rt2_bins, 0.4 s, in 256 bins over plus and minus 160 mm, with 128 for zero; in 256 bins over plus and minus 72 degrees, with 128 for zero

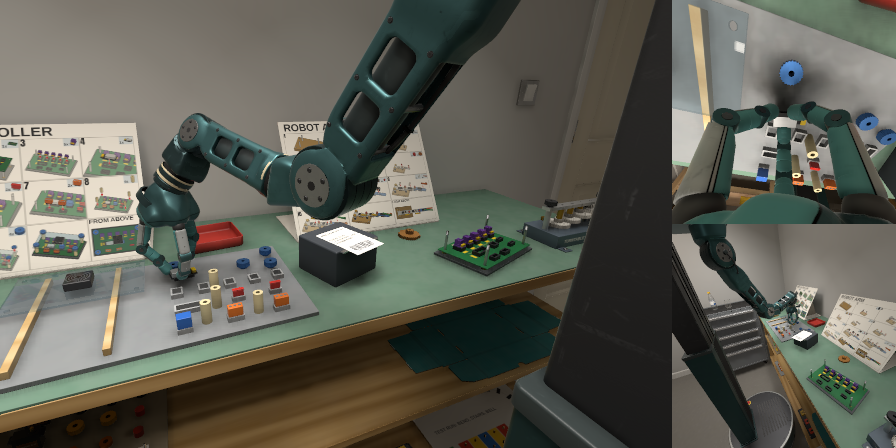R 496 270 40, 0 0 -100, -27 -96 0, 17, tips 0 -16 150, 12 7 150, -18 10 152. Base. Camera -167 290 365, 83 -43 -36, -45 -89 3

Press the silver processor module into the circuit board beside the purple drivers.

0 106 98 166 128 128 154 253 128 125 131 133 131 132 126 129 130 128 128 128
